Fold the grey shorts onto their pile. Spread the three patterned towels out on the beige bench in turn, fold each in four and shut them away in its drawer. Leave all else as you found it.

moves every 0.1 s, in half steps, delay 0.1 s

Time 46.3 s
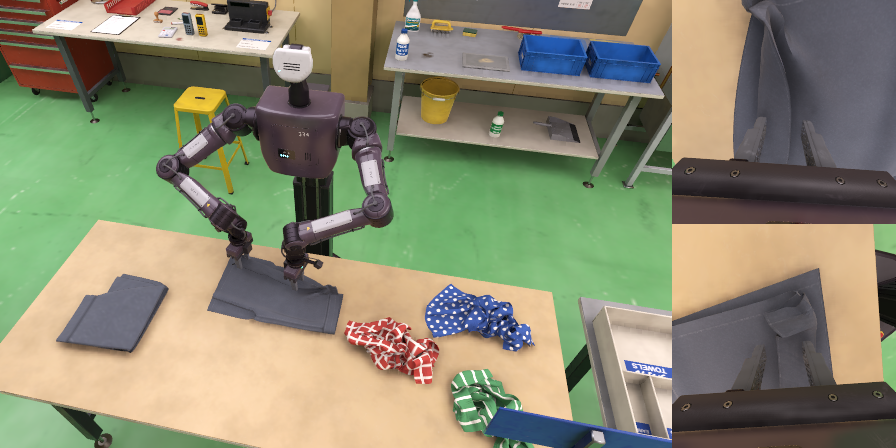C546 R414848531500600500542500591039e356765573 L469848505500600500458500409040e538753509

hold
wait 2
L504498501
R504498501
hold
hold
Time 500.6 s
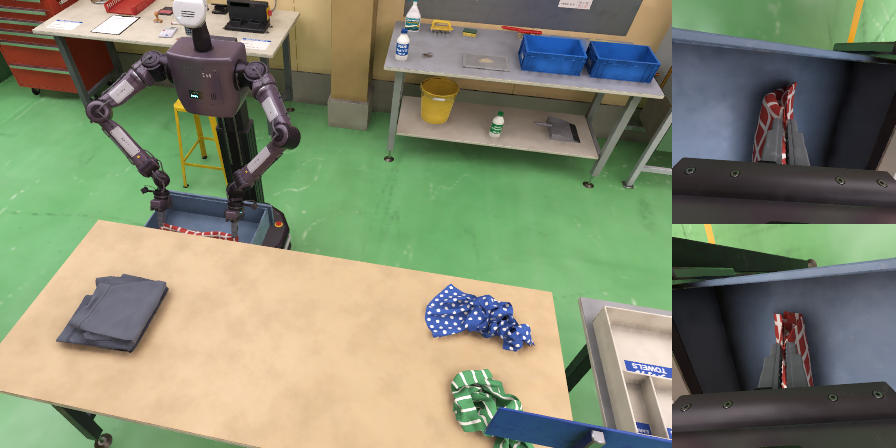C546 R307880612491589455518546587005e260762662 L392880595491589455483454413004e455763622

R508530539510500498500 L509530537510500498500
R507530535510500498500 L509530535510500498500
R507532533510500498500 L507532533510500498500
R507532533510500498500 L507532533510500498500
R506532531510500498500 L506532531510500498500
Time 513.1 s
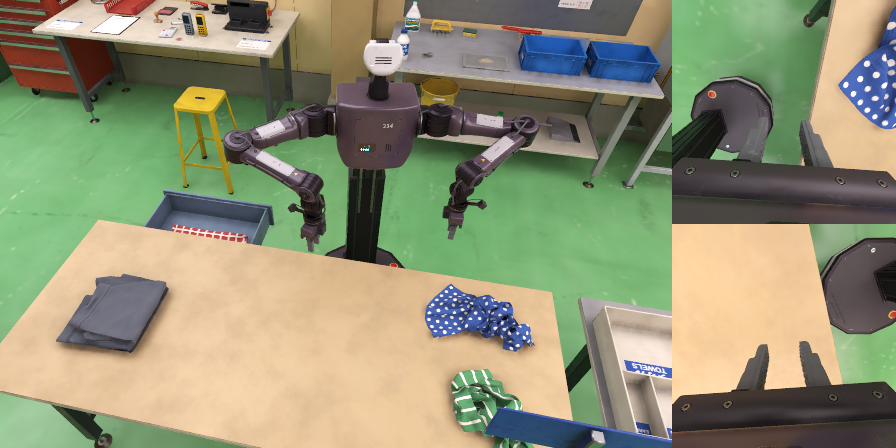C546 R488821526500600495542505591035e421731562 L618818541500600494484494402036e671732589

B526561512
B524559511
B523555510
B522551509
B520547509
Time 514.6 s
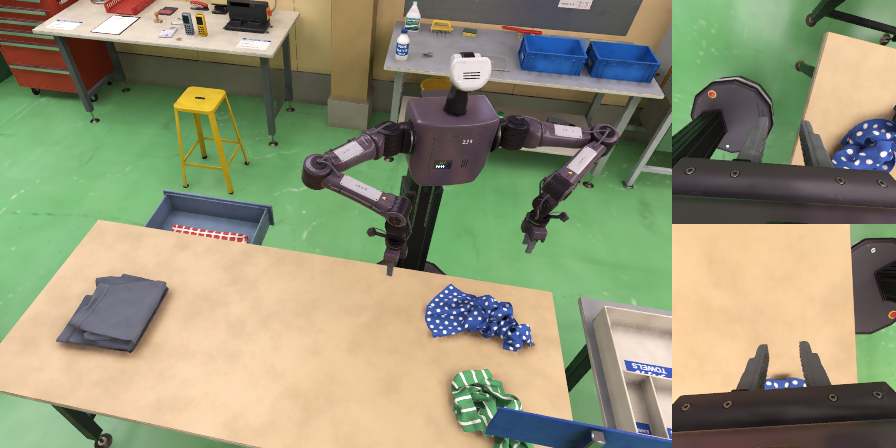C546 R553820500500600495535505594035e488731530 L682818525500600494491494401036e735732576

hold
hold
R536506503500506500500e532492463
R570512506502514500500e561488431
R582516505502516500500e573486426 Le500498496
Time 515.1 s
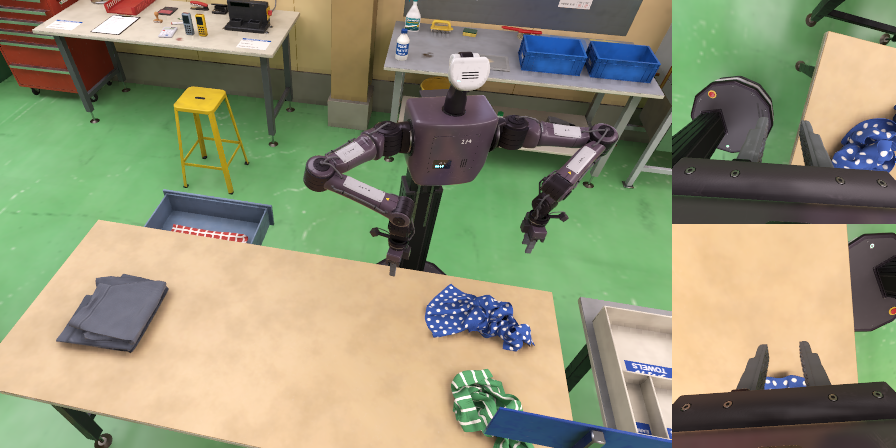C546 R561822501500600495539504592035e495730522 L682818525500600494491494401036e735732576

R578520505502516500500e576492435
R576522505502516498500e575504445
R574522507502516498500
R570526508502516498500
R568528506502516498500
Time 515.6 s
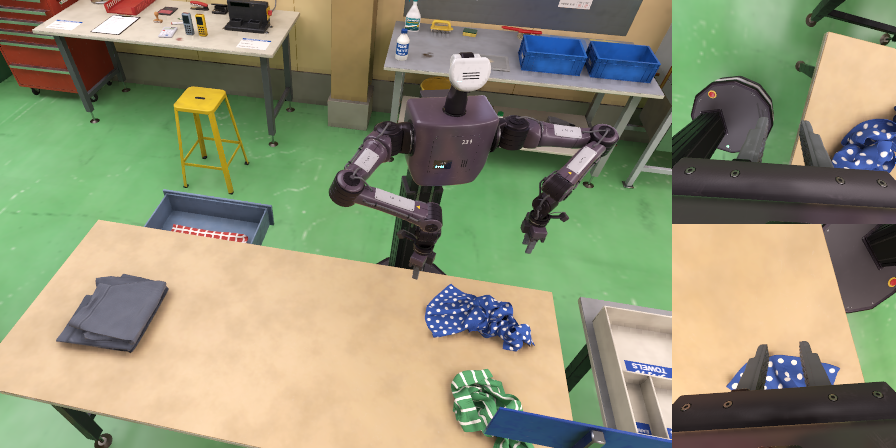C546 R580828501499600498552502585035e511730510 L682818525500600494491494401036e735732576

R568528504502516500500
R566530504502516500500
R566532506502516498500
R564532506500516498500
R560534505500512498500e565526492
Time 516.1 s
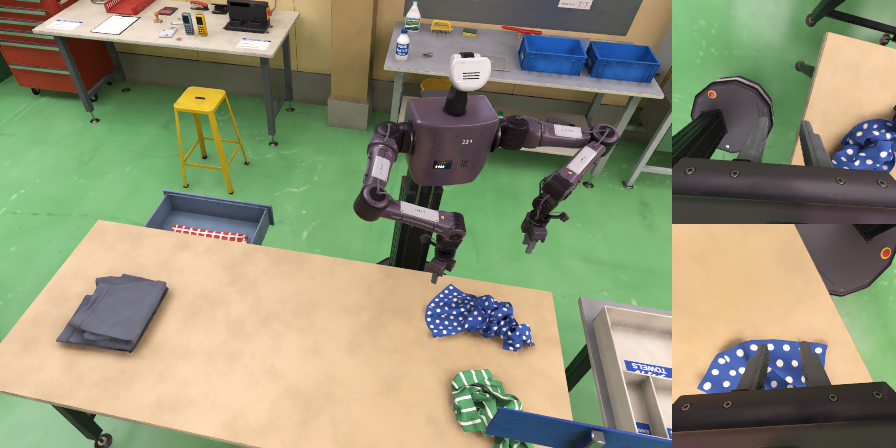C546 R601838503499600500566500575035e534740502 L682818525500600494491494401036e735732576

R558538505500508500500e567522494
R556544505500506500500
R550542505498506498500
R528526503
hold
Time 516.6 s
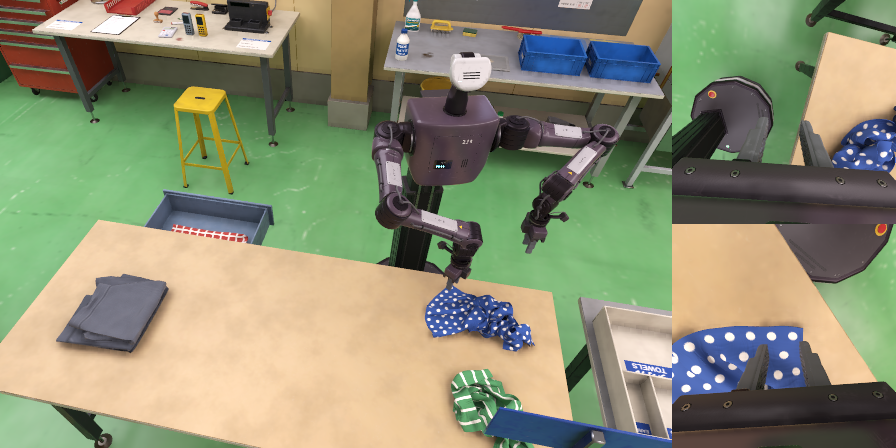C546 R615848503500600500570500571035e548747501 L682818525500600494491494401036e735732576

R498498502500500500500
hold
hold
hold
hold
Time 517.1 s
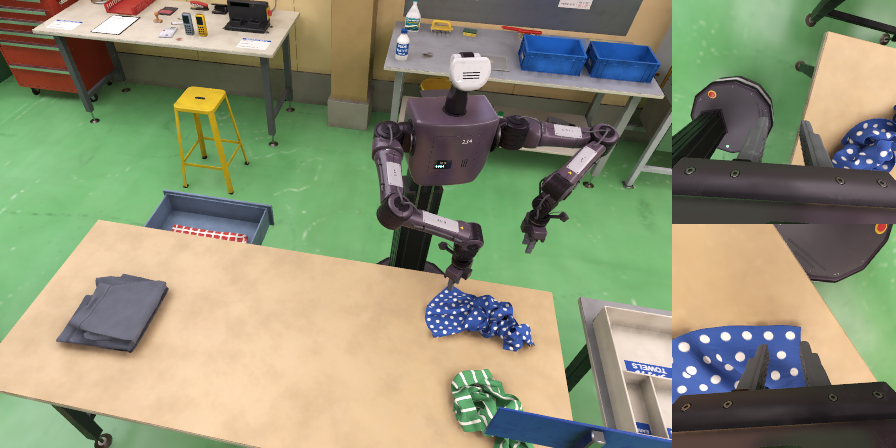C546 R615848503499600500570500571035e549747502 L682818525500600494491494401036e735732576

R496498500
R494498499
hold
hold
hold
R498518502
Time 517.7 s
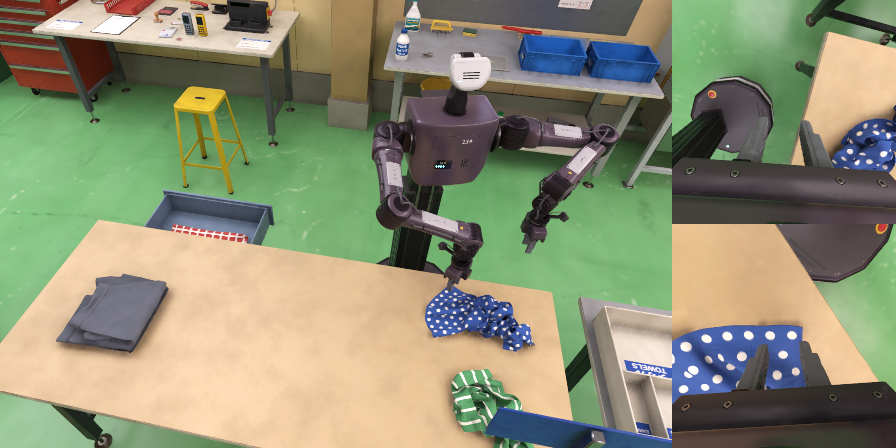C546 R615848503500600500570500571035e548747502 L682818525500600494491494401036e735732576

R498536500
R496532500
R498520502
R498510504
R498504504
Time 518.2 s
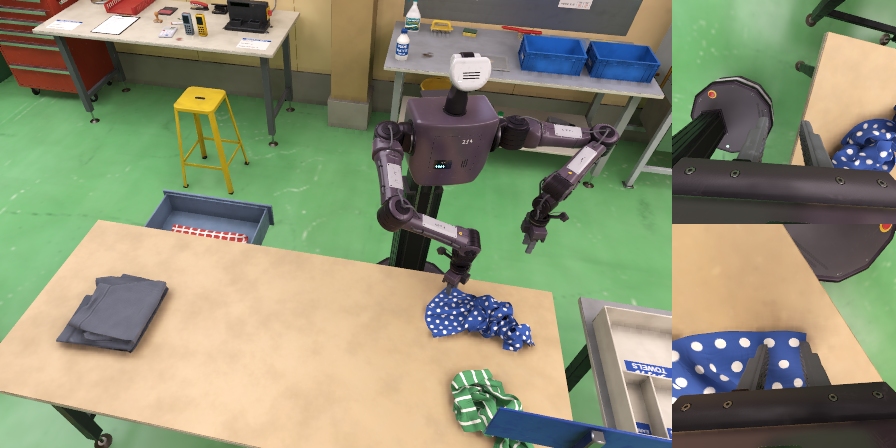C546 R615855503500600500570500571035e550751503 L682818525500600494491494401036e735732576

R498504502
hold
hold
R498504502500500500497
hold
hold
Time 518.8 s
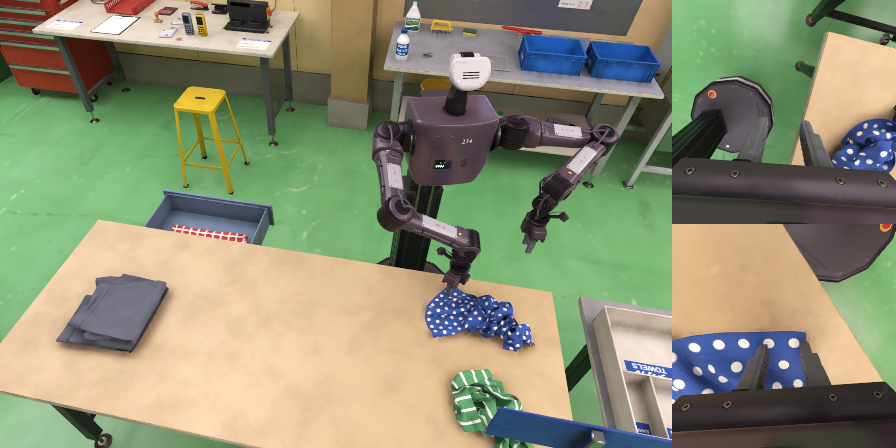C546 R615855503500600500570500571035e550751503 L682818525500600494491494401036e735732576

R498502502500500500497
hold
R496504502500500500497
hold
R496502504500500500497
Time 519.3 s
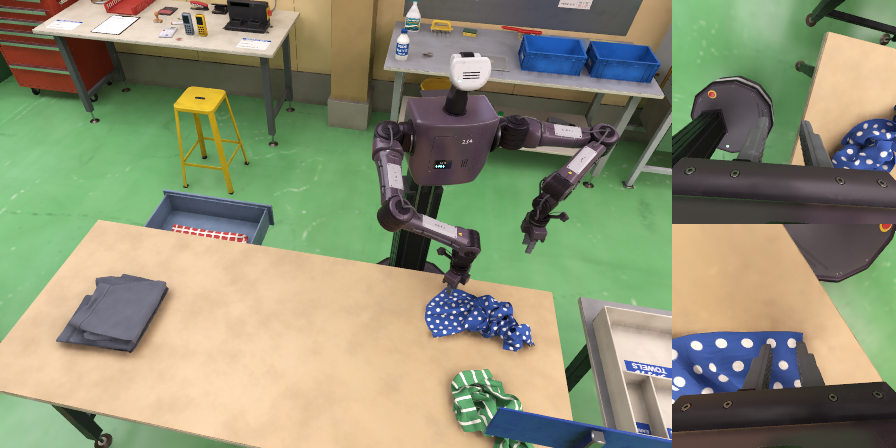C546 R615855503500600500570500571027e550751503 L682818525500600494491494401036e735732576

hold
R496504502500500500497
hold
R498502502500500500497
hold
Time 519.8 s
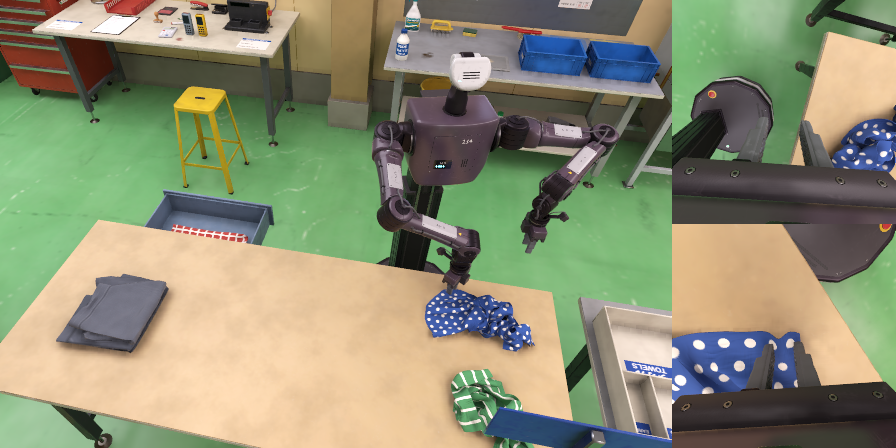C546 R615855503500600500570500571022e549751503 L682818525500600494491494401036e735732576

R498504502500500500497
hold
R496502502500500500497
hold
R496504502500500500497
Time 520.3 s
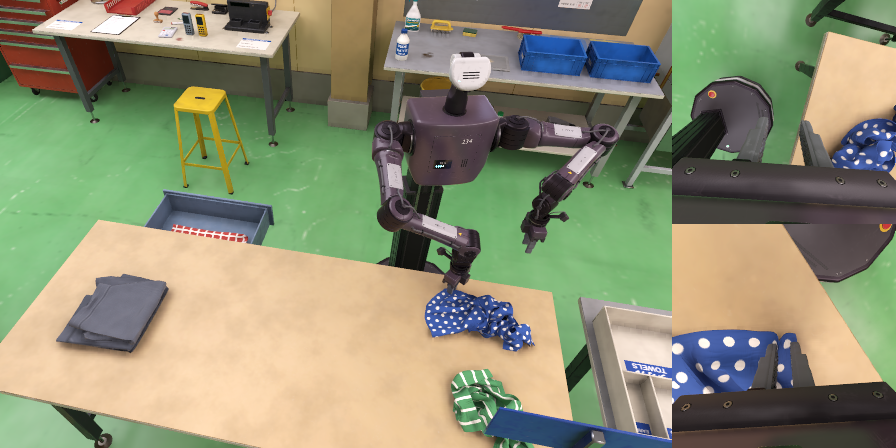C546 R615855503500600500570500571014e549751503 L682818525500600494491494401036e735732576

hold
R496502504500500500497
hold
R498504502500500500497
hold
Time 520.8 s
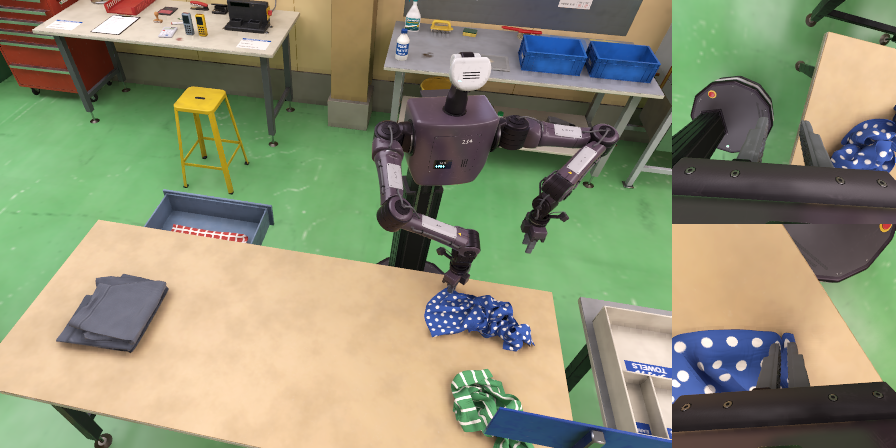C546 R615855503500600500570500571007e549751503 L682818525500600494491494401036e735732576

hold
hold
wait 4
R500466498496496500500
R503426492492492499500e495456489
R503408486490492499500e497440488
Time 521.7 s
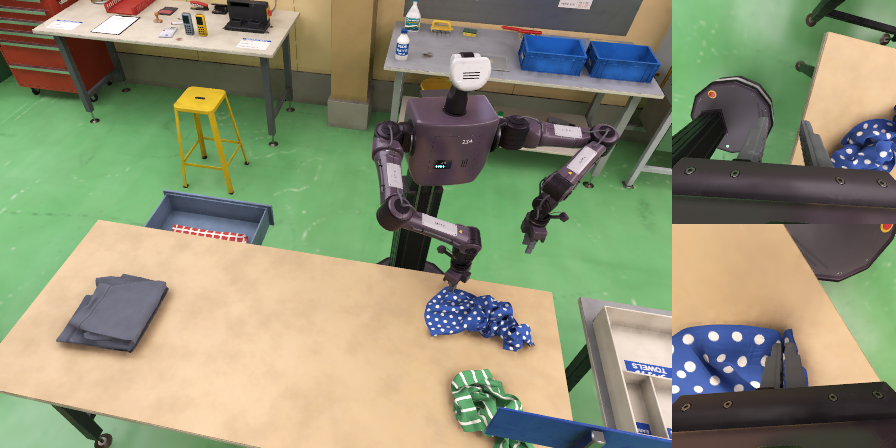C546 R615847502500600497568502573002e548747501 L682818525500600494491494401036e735732576

R501408486490490499500
R499408486486488501500e503434494
R498408482482486502500e512414497
R498408478482486504500e514402501
R496406476482484504500e515392511
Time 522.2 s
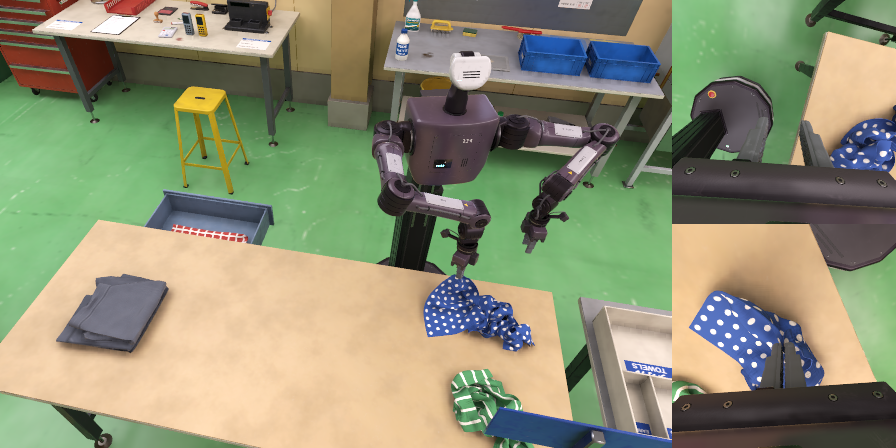C546 R616822496500598483559514580002e549725500 L682818525500600494491494401036e735732576

R496404476482484502500e504396518
R492404475480486502500e498406524
R492404473480486502500e495414528
R493406471482484504500e491426529
R493406471482484504500e489428535
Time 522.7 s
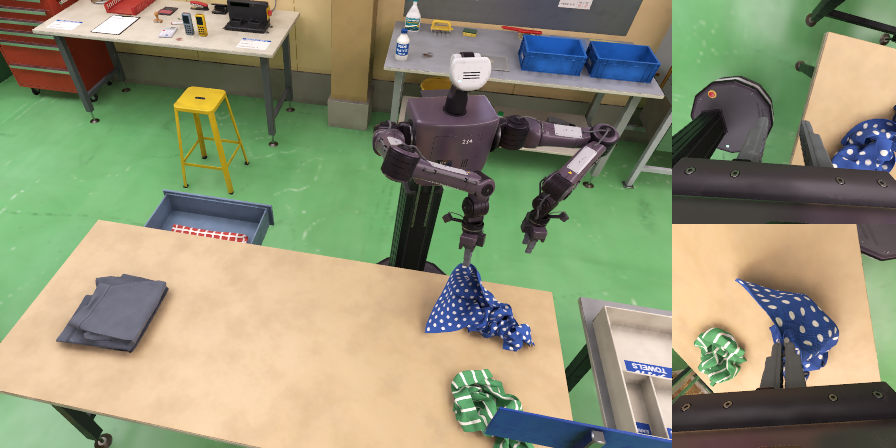C546 R615798489501594466547529583002e548703505 L682818525500600494491494401036e735732576

R492406473480486502500e486428541
R492406475480486502500e482434543
R492408477480486502500e483434551
R490410479482486504500e487440551
R488410479481490508500
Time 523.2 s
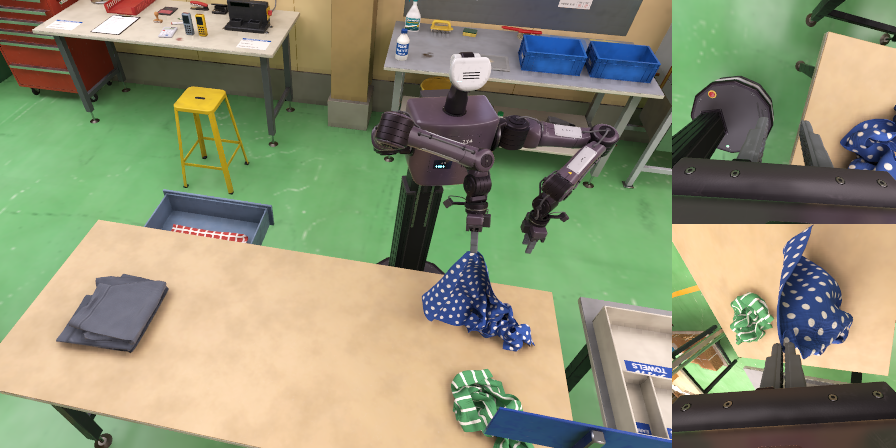C546 R613770481505585448533548581002e542680520 L682818525500600494491494401036e735732576

R488412481481492508500e488464539
R488412481481490506500e489456553
R486414483481490506500e487456555
R484414482479492508500e486468545
R483414484481492508500e483480537
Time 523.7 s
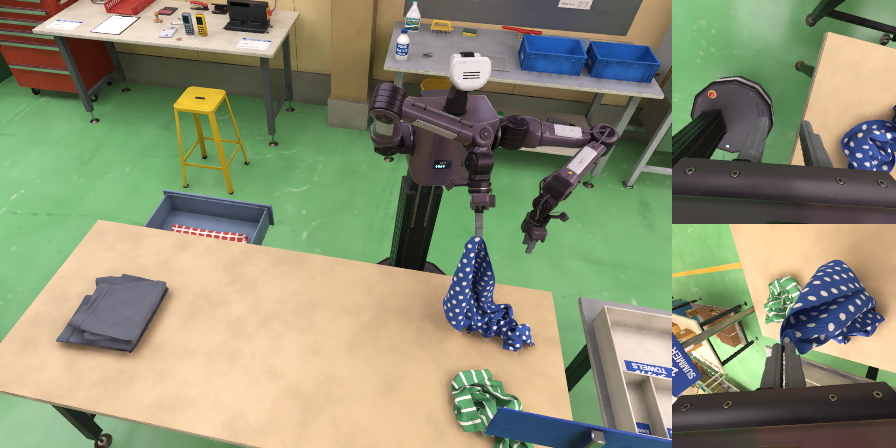C546 R610746475504575434522564574002e538669534 L682818525500600494491494401036e735732576

R484412482481490506500e479482534
R484414482481490506500e477484534
R481414484481492506500e479486532
R483414488479492508500e479492528
R483412490479490508500e478496520
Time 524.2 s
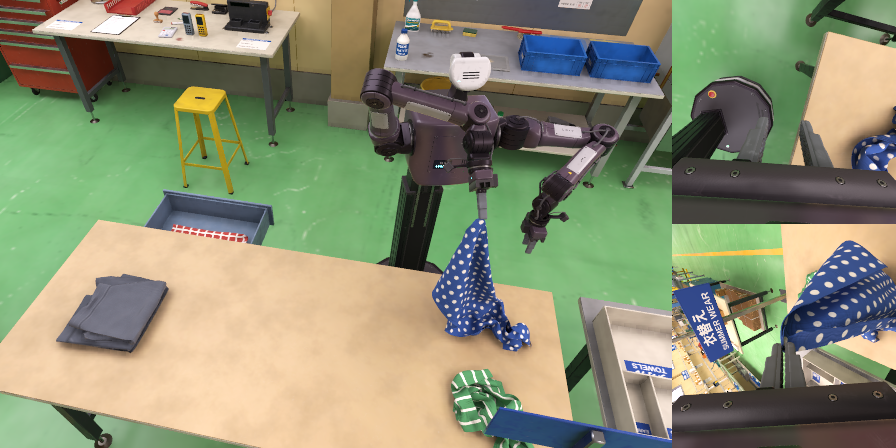C546 R606724471505564423512576564002e533665542 L682818525500600494491494401036e735732576

R485412491481490508500e478496520
R485412491481492506500e482494524
R485412491482494504500e488494525
R485410493484498503500e492494525
R484410495484498503500e496494524
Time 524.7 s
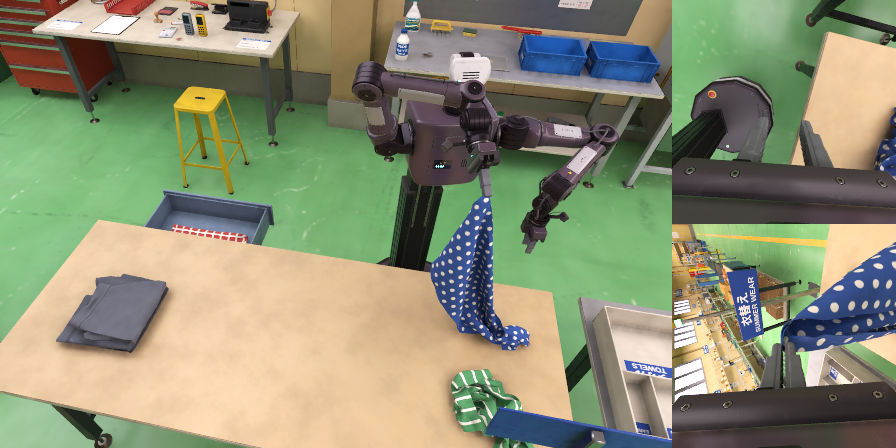C546 R602697467508549413503587549002e527663551 L682818525500600494491494401036e735732576

R484410495484498503500e496494522
R484408495484498503500e496494520
R482408496484498503500e498494520
R482410498484498503500e500494520
R484408499482500502500
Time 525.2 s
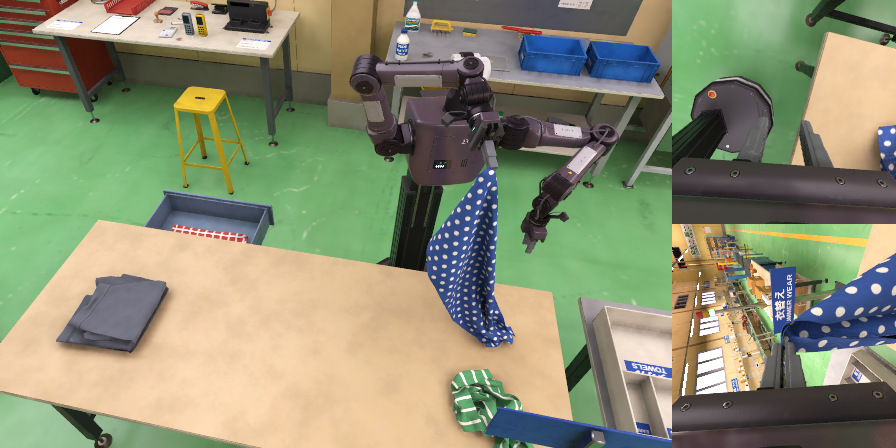C546 R599675466509537408499593537002e525662556 L682818525500600494491494401036e735732576

R484408501482500502500
R486416501484498503500
R490448501
hold
hold
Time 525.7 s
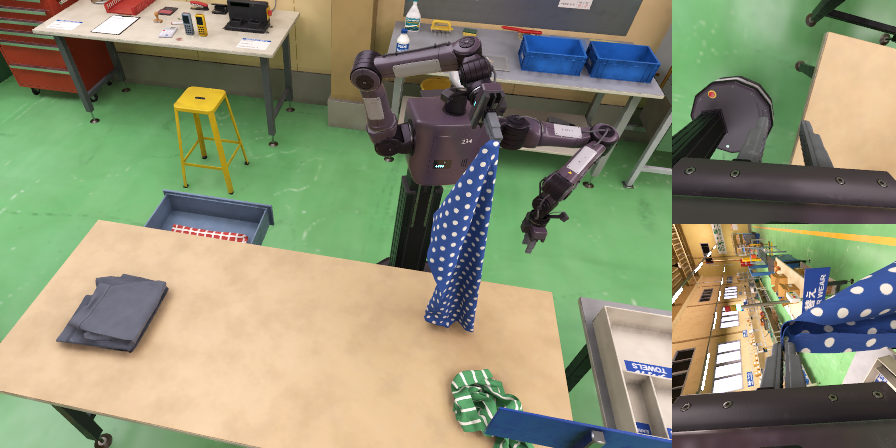C546 R596655465509526404497596526002e526661560 L682818525500600494491494401036e735732576

hold
R498498504
hold
hold
hold
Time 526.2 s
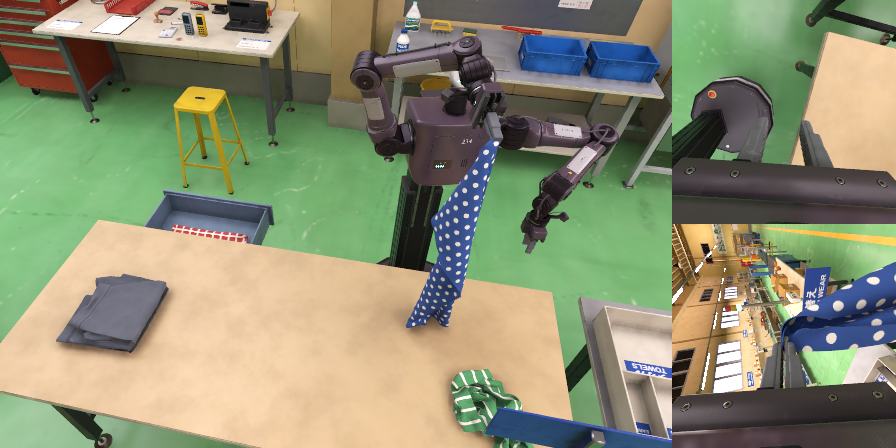C546 R596655465509526404497597526002e526661560 L682818525500600494491494401036e735732576

hold
hold
hold
hold
hold
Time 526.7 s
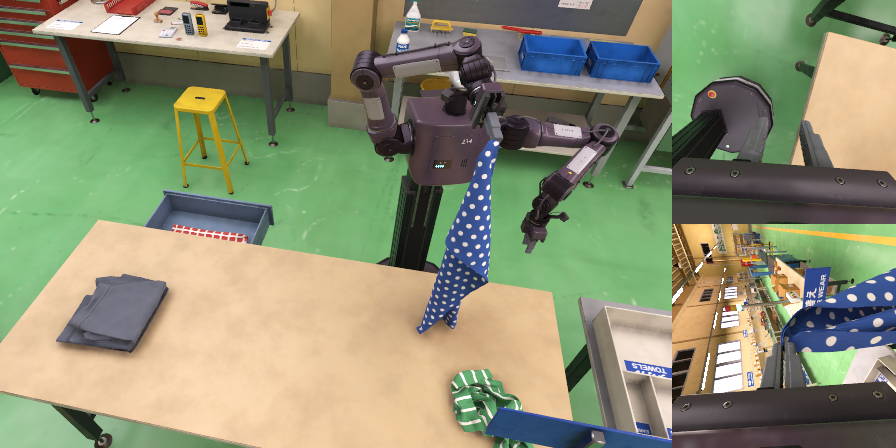C546 R596656465509526404497597526002e526661560 L682818525500600494491494401036e735732576

hold
hold
hold
hold
hold
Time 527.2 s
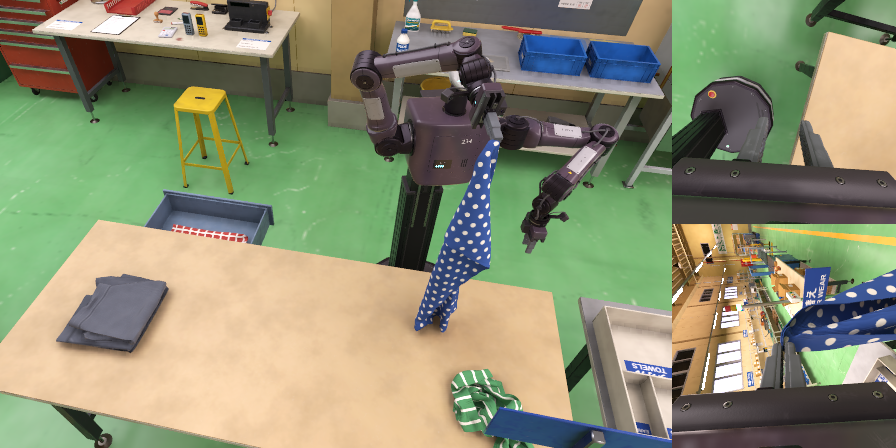C546 R596656465509526404497597526002e526661560 L682818525500600494491494401036e735732576

hold
hold
hold
hold
hold
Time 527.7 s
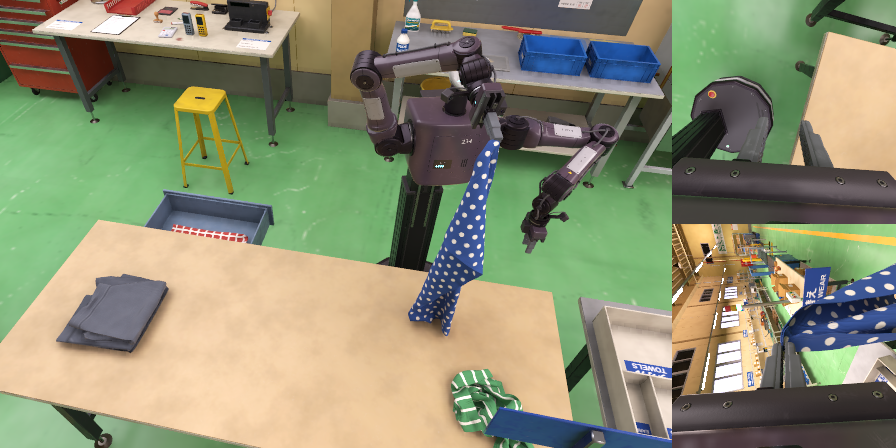C546 R596656465509526404497597526002e526661560 L682818525500600494491494401036e735732576

hold
hold
hold
hold
hold
